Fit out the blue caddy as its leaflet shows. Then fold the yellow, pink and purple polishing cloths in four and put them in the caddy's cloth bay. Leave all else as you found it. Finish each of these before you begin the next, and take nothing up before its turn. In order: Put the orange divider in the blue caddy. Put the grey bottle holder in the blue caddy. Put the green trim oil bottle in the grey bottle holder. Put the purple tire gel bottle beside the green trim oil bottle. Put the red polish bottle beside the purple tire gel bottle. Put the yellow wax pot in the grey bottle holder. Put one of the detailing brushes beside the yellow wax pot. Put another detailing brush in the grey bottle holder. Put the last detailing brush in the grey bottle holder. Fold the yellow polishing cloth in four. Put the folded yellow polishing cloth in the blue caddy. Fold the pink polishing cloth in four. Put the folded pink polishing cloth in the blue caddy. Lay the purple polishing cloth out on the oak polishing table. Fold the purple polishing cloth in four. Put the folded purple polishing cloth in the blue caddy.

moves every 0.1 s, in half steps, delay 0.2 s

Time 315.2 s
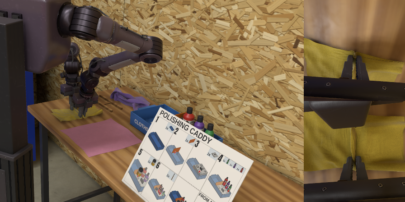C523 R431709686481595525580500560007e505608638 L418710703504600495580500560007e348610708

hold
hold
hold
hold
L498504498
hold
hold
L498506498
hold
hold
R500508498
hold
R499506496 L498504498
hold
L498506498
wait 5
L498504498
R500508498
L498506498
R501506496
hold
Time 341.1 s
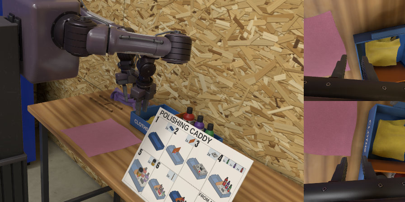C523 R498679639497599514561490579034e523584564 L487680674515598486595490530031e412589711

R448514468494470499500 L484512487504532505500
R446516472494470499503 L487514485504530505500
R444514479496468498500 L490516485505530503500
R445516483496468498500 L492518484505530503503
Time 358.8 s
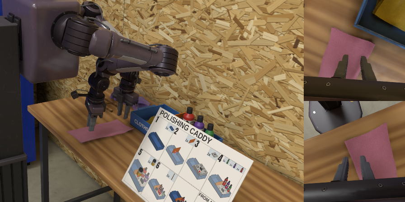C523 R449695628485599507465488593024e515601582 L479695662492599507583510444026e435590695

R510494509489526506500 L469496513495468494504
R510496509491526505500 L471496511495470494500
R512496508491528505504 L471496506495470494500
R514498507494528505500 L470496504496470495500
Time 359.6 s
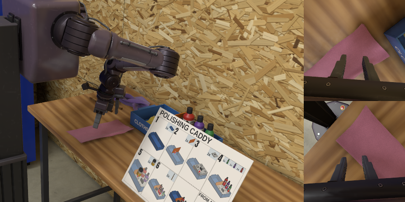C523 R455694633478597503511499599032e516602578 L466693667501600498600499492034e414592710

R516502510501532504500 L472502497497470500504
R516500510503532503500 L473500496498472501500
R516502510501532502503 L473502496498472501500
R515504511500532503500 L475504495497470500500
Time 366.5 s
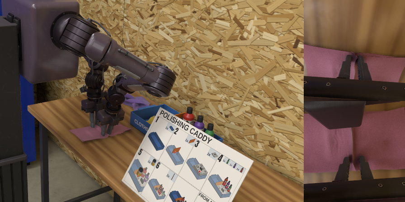C523 R464709645482596523578500562016e513615570 L450710662504600494578500563013e399605711

hold
R499504496500500500495 L497502500
hold
R500504497
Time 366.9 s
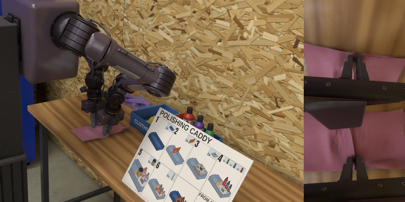C523 R464709645482595523578500562008e513615569 L450710662505600494578500563007e399605711

hold
L499504498
hold
hold
hold
hold
hold
hold
hold
hold
hold
R500502497
hold
R500504497
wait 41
L497502500
R500502497 L497500500
hold
L499500498
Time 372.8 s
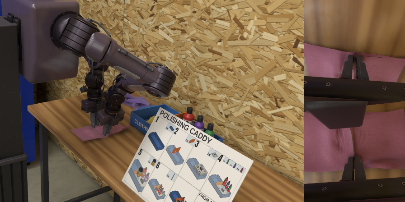C523 R463709645481595523578500562002e513615569 L450710662505600494578500563007e399605711

R500500497
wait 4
L499498498
hold
R499498498 L499498498
L499498498500500500495
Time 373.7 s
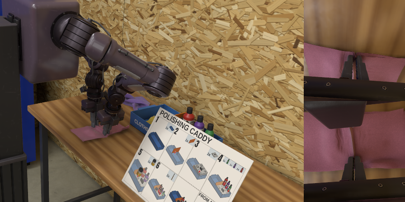C523 R464709645481595523578500562002e513615569 L450709662504600494578500563006e399605711

hold
hold
hold
hold
hold
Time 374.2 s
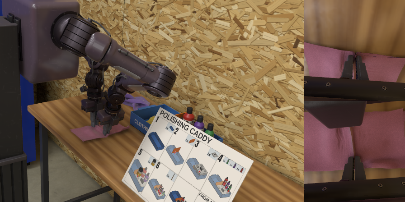C523 R464709645482595523578500562002e513615569 L450709662504600494578500563004e399605712

hold
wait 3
R500496497 L499498498
R500494497 L499496498
R500492497 L499494498
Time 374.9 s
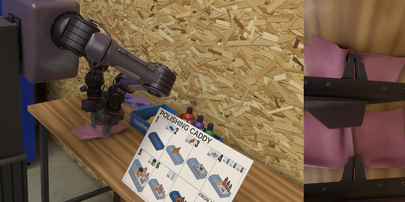C523 R464709645481595523578500562002e513615569 L450709662504600494578500563003e399605712

R499492498 L499492498
R499492498 L499490498
R499490498 L499490498
R500488497 L499490498
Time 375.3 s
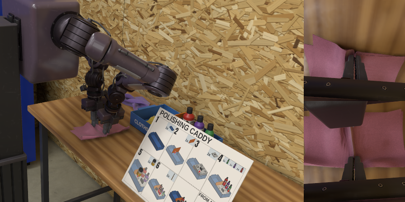C523 R463708645481595523578500562002e513615569 L450708662505600494578500563003e399604712

R500488497 L499488498
R499486498 L499486498
R499486498 L499486498
R500486497 L499486498
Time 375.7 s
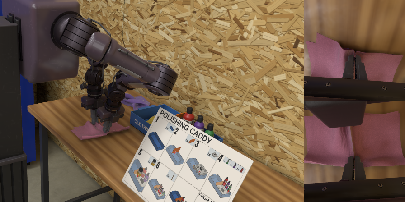C523 R464705645481595523578500562002e514614569 L450705662505600494578500563003e398603712

R499486498 L499486498
R499488498 L499488498
R499490498 L499490498
hold
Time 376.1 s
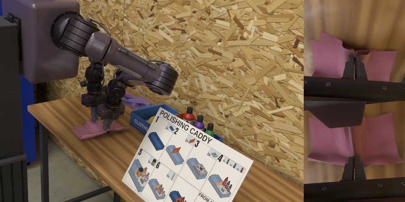C523 R464702645481595523578500562002e514613569 L450702662505600494578500563003e398602713

hold
L499498498
hold
R499498498
R497494497 L499494498
R500488497499500498500 L499488498
R500482497 L499482498
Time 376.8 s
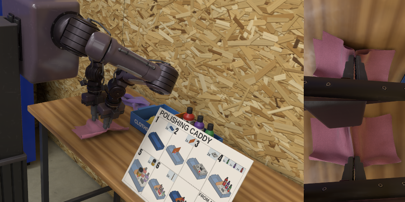C523 R464701645481595523578500562002e515612569 L450702662504600494578500563003e398602713

R499478498 L499478498
R497472497 L499472498
R497468497497500500500 L499468498
R500466497 L500466497
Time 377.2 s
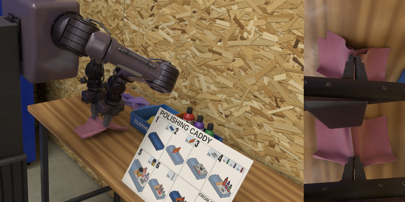C523 R464697645482596523578500562002e515611569 L450697662505600494578500563003e397600714

R500466500499498498500 L500466497
R500466497 L500466500499500498500
R502464499499500498500e506480508 L503464500
R504462499e508474509 L506462501500500497500
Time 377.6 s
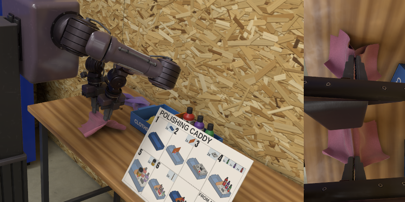C523 R464691645482596521578500563002e516608570 L450691662505600494578500563003e397597714

R507462499499500496500 L507462499500502497500e502474506
R510460500501500494500 L511460501499502496500e498478504
R513458500501502494500 L514458501501500494500e497480505
R516458500499502493500 L516456500499500493500
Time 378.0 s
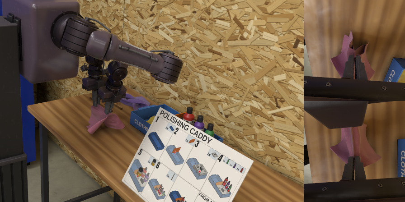C523 R465682645485597521578499563002e518602572 L452682662507599493578498562003e396592716

R517458502499502493500e507462512 L517456502499502493500
R513462503e509450511 L514462501499502496500
R510468500499500496500e508452509 L511470501499500496500e501478502
R507476499e505464506 L508478501500500497500e503478503
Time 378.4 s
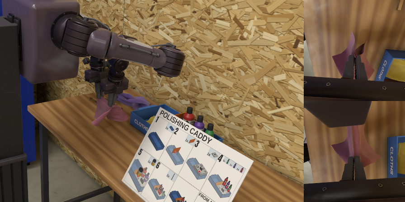C523 R469673646489597521579495561002e520594574 L455672663512599492579495562003e395588717

R506484501500500497500e504472505 L506484501500502497500e503480500
R503492497e501484502 L503490497e503486503
L500496497
hold
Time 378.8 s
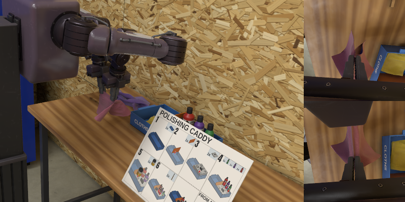C523 R470668647492597521579493562002e521588575 L457668664514599492579494561003e395583717

hold
hold
hold
hold
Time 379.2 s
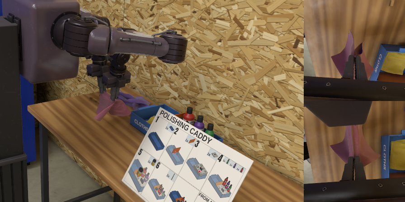C523 R470668646492597521579493562002e521588575 L457668664514599492579494561003e395583717

hold
hold
hold
hold
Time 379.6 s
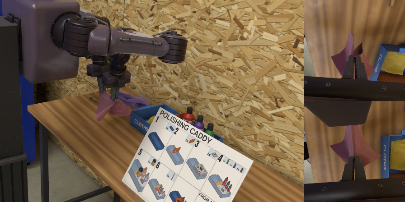C523 R470668646492597521579493562002e521588575 L457668664514599492579494561003e395583717

hold
R503502495 L503502495
R511506491499502498500 L511506491
R517510486 L517510486499500498500
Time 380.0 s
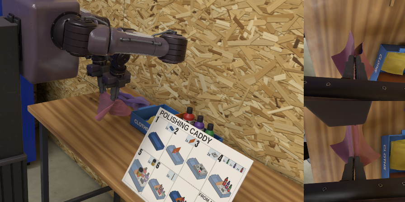C523 R470668646492597521579493562002e521588575 L457668664514599492579494561003e395583717

R524514482499502498500 L524514482497500497500
R529520479496500498500 L529518479497500497500
R534522475495502497500 L534520475496502498500
R535522476495502497500 L535522476496502498500
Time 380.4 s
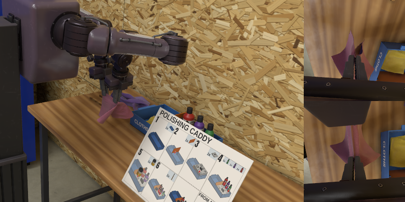C523 R475671644493598520579494561002e522589571 L462671661516598490579494561003e400586716

R535522476496502498500 L535522476497500497500
R529520479496502498500 L529520479497500497500
R524516482497502497500 L524514482497502497500
R517510486 L518510487
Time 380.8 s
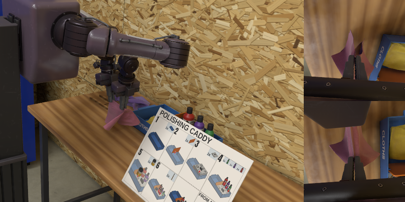C523 R483676639495599516580495560002e522590566 L470676656517598487579494561003e407590713

R512508490499500498500 L511506491499500498500
R505504493 L505502493
hold
hold
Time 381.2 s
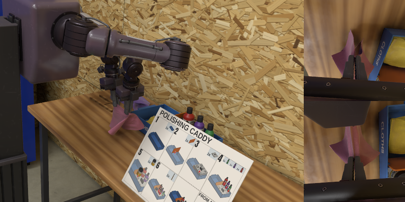C523 R487679636496599515580494560002e523590563 L474679653518597486580494560003e410591712

hold
hold
hold
L497500497
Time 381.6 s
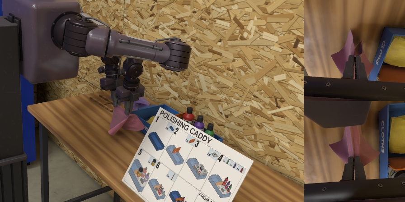C523 R487679636496599515580494560002e523590563 L474679653518597486580494560003e410591712

R498498494 L498500494 B501501501
R497498490 L498498491 B503502501
R495500488 L495498488 B505503502
R496500485500502500500 L494500487 B506503502
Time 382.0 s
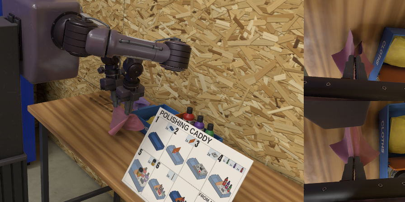C523 R487679636496599515580494560002e523590564 L474679653518597486580494560003e410592712

R496500483 L494500484500502500500 B507504503
R493498479 L495498478 B507505503
R493498475e501494486 L494498477500502500500 B508506503
R491498474499502498500e503494485 L491498474 B510506503
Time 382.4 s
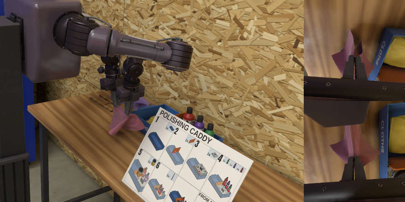C523 R487679636496599515580494560002e525591565 L474679653518597486580494560003e412592714

R490498472e502498483 L490500472500502500500 B511506504
R492502468498502501500e501502476 L493500472 B511507505
R492500468e502500473 L493498469500502500500 B512507505
R490498465500502500500e500498474 L491498466 B513508505
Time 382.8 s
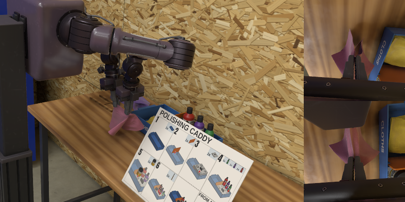C523 R487679636496599515580494560002e527590567 L474679653518597486580494560003e416593718

R490498465 L490500465500502500500 B513508505
R490498465500502500500 L490498465 B513508505
R489500463500504500500 L491498466500502500500e521500488 B514508506
R489500463 L490498465500504500500e523498487 B514509506
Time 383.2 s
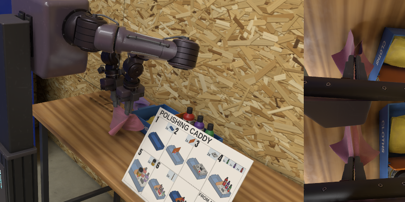C523 R487679636496599515580494560002e530590568 L474679653518597486580495560003e421595722

R491500464 L491498464 B514509505
R489498466499502498500 L490500467 B514508505
R489498466 L489498466500502500500 B513508505
R491500464500502500500 L489498466 B513508505
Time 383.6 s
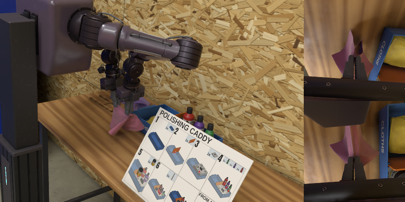C523 R487679636496599515580494560002e533590570 L474679653517597486580495560003e427595726

R490500465 L491498467500502500500 B512508505
R489498468500502500500 L492500469 B512507505
R491498470 L493500473502502499500 B511507504
R491498474500502500500 L493498476 B510506504
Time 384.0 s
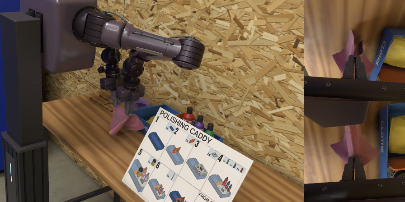C523 R487679636496599515580494560002e534590571 L474679653517597485580495560003e431597728

R493500476 L493498476500502500500 B509506504
R492500479 L492498479 B509505503
R493498480499502498500 L493498483 B508504502
R494498485 L495500486 B506504502
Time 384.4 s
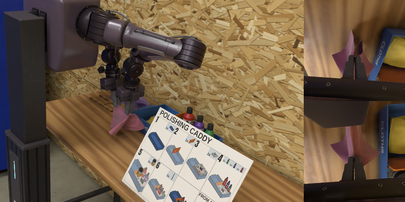C523 R487679636496599515580494560002e535590572 L474679653517597486580494560003e435598730

R494500487 L495500486499502498500 B504503502
R493500490 L493498490 B503502502
R495498493500500500500 L494498495 B502501501
hold
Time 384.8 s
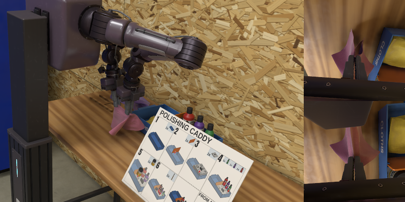C523 R487679636496599514580494560002e536590573 L474679654518597485580494560003e437599731

hold
hold
hold
hold
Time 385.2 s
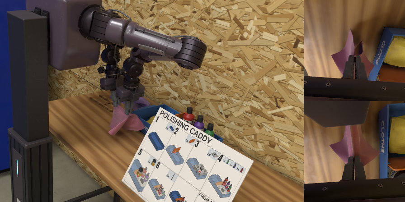C523 R487679636496599515580495560002e535590572 L474679653518597485580494560003e437599731

hold
hold
hold
hold
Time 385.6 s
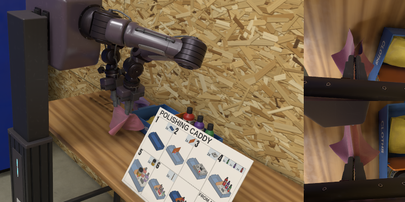C523 R487679636496599515580495560002e536590572 L474679654518597485580494560003e437599732

R499500503 L501498502
R503500505 L505500507
R508498509 L510500510
R515498511497500499500 L514500513497500499500
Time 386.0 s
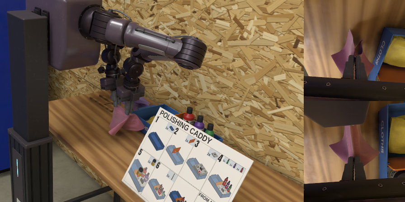C523 R487679637496599515580495560002e536590572 L475679654518597485580494560003e437599732

R519500514 L517500515
R520502518497500499500 L521500517497500499500
R524500520497500499500 L522498518
R524500520497500499500 L524500520497500499500
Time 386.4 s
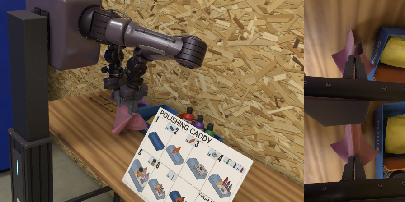C523 R491679639496599513580495560002e536589574 L478679657518597484580495560003e435598733

R522500518 L522500518
R522500518497500499500 L522500518497500499500
R524500517 L522500518
R522500518497502499500 L522500518497502499500
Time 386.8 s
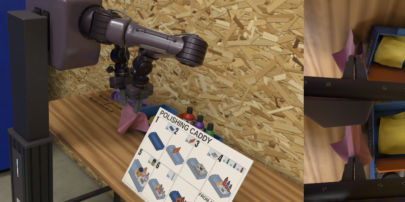C523 R497679644496599511580497560002e537589577 L484679661518597482580496560003e433598735

R522500518 L522500518
R522500518497500499500 L522502518497500499500
R521504517 L522504518
R521506517497500499500 L520506518498500501500
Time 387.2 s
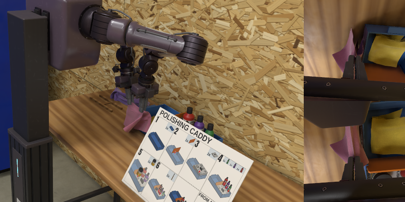C523 R503680648496599509581498559002e538588580 L490680665518596480580498560003e433598735

R521508517e504496519 L519508516498500501500
R519512516498500501500 L519512516498500501500
R519514516498500501500 L519514516498500501500
R517516515497500502500 L517516515497500502500
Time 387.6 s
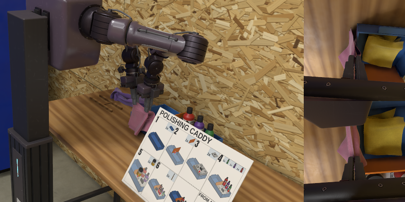C523 R508682652495600508580499559002e538588583 L495682669517596478580499560003e433598735

R517516515 L517516515e512498492
R519516516498500501500 L519516516499500503500
R519514514498500504500 L519514516498500504500
R519514514498500504500 L517514515
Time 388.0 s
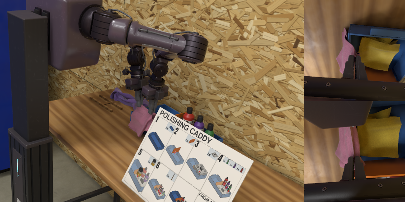C523 R513686656494600506580502559002e538590587 L500686673515596477580502560003e435598733

R519516516497500502500 L517514515497500502500
R519516516497500502500 L517516517498500504500
R519514516498500504500 L517516517498500504500
R519514516498500504500 L519514516497500502500
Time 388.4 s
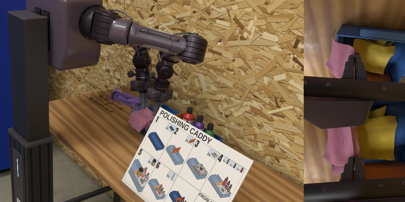C523 R518689659491600504580505560002e538591591 L505689676512596475580506559003e438599731

R517514515498500504500 L520512515497500502500
R520514515497500502500 L519512516496500505500
R519512516497500502500 L519512516496500505500
R519510516496500505500 L519512516498500504500
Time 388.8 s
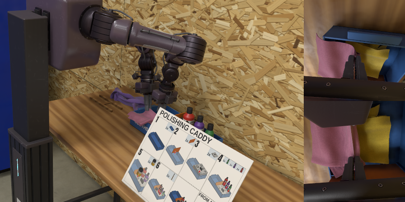C523 R523693662487599502580509559002e538593596 L510693680509596472580509559003e441600727

R519510516 L519510516498500504500
R521508517497500502500 L519508516
R521508517497500502500e496498539 L520508518497500502500
R520506518498500504500 L520506518498500504500
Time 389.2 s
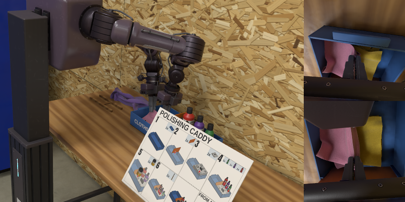C523 R528696666484599499580513559002e537594602 L515696684506595470580513559003e445601722

R520506518498500504500 L521506517498500504500
R521506517 L521506517
R519504514498500501500 L516506516498498501500
R514502513498500501500 L512502514498498501500
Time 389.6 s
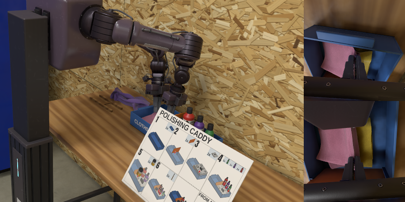C523 R533698670481598497579517559002e536594608 L520698687503595468579517558003e450601714

R508502509498500501500 L507500510499500503500
R506502505498500501500 L503500505
L498498501500500500500
hold
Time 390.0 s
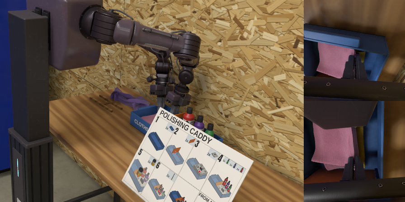C523 R537699673480598496579518559002e535595612 L524699690502595467579519559003e455601706

hold
hold
hold
hold
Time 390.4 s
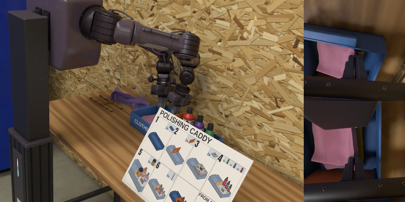C523 R537699673480598496579519559002e535595613 L525699690502595467579519559003e455601706

R496498501 L490496500
L487496499
hold
hold
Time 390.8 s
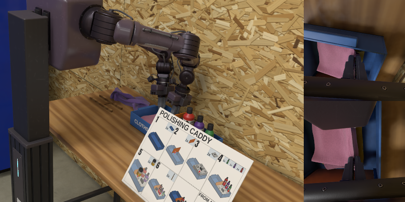C523 R537699673480598496579519559002e535595613 L524699690502595467579519559003e454601708

hold
hold
hold
R498500501499496498500 L492500498499496498500
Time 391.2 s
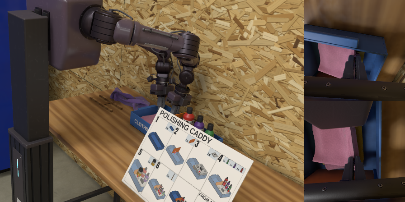C523 R537699673480598496579519559002e535595613 L524699690502595467579519559003e454601708

R501502502499492498500 L492502498499492498500
R502502503499490498500 L492502498499490498500
R502504503501488497500 L493504497499488498500
R502504503499486496500 L493506497501486497500
